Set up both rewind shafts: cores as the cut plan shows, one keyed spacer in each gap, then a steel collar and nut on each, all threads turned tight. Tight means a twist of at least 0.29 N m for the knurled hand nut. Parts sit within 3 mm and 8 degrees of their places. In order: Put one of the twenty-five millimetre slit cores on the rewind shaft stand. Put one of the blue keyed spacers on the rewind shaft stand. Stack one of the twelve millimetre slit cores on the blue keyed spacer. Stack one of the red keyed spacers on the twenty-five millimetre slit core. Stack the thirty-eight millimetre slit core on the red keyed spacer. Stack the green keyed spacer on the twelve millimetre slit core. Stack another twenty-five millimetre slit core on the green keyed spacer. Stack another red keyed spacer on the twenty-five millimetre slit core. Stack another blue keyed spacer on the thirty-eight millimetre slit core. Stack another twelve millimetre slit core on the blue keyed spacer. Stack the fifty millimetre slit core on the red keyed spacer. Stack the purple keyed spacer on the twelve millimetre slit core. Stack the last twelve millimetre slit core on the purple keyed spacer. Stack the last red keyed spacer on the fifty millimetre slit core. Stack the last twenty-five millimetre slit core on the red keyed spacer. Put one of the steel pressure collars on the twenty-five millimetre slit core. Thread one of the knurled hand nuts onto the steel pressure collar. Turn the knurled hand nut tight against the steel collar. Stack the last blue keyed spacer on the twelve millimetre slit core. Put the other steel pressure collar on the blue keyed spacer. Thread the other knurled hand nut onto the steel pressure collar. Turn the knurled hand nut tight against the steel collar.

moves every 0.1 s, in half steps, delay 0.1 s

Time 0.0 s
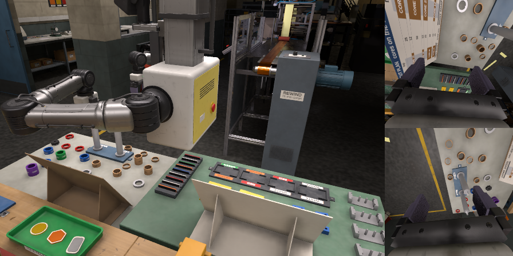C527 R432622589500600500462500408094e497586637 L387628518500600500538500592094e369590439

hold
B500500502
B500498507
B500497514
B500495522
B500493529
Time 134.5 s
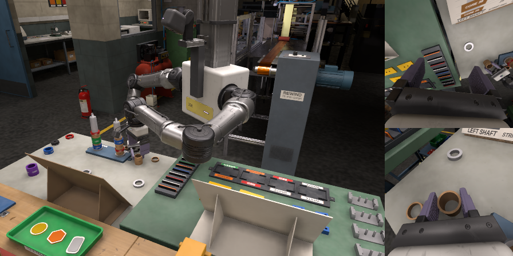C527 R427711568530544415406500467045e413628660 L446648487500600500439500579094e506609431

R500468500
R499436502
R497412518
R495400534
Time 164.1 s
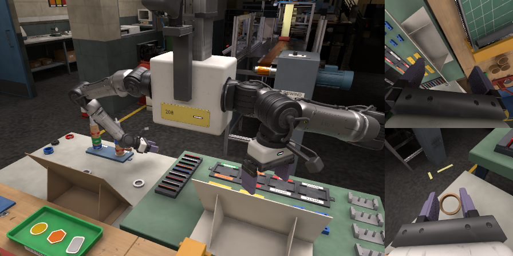C527 R450698579581544539543500410044e366614561 L545604374500600500412500452094e617581405

R489388502
R483390503
R469396505
R454402509
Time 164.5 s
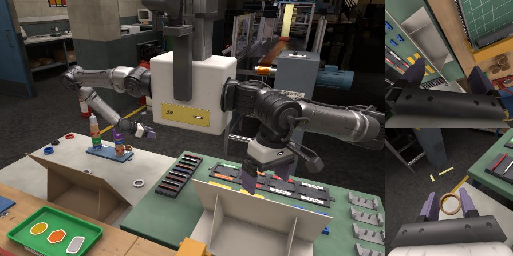C527 R448675580581544539543500410044e360594558 L545604374500600500412500452094e617581405

R435412512
R422424512e504378474
R409438513
R402446515
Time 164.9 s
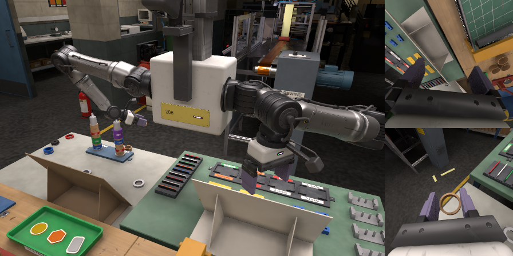C527 R434658582581544539543500410044e359569552 L545603374500600500412500452094e617581405

R399454516
R398460515
R397474516
R401488517
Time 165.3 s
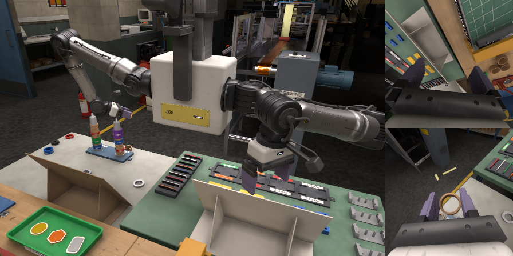C527 R413649585581544539543500410044e363551550 L545604374500600500412500452094e617581405

R422506512
R445518507
R473516503
R492508501
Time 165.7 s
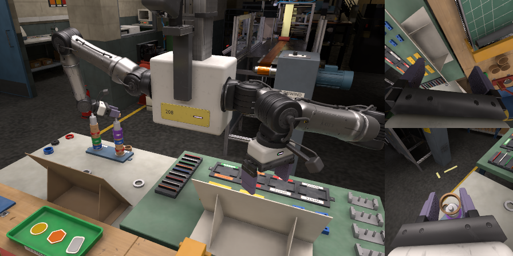C527 R399650587581544539543500410044e364549551 L545604374500600500412500452094e617581405

hold
hold
R500514500
R497526500
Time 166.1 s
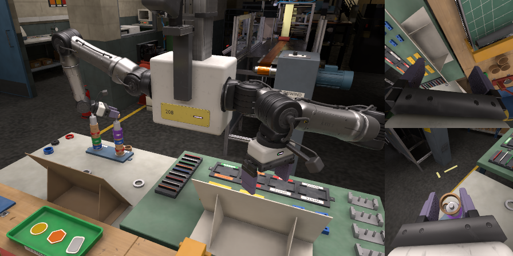C527 R398651587581544539543500410044e364550551 L545604374500600500412500452094e617581405

R498534499
R500532500
R500526500
R500520500
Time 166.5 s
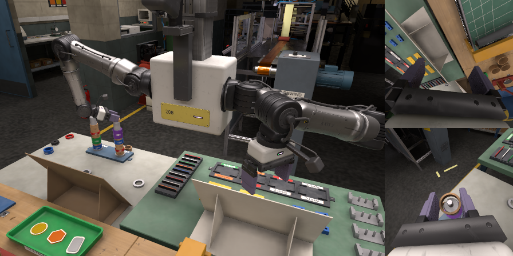C527 R398657587581544539543500410044e362556553 L545604374500600500412500452094e617581405

R500516500
R500518500
R500526500
R500536500
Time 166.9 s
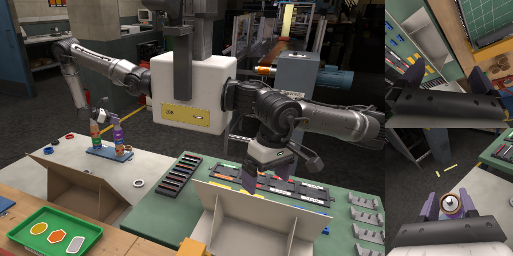C527 R398661587581544539543500410044e361560553 L545604374500600500412500452094e617581405

R500540500
R500534500
R500524500
R500516500500500500520
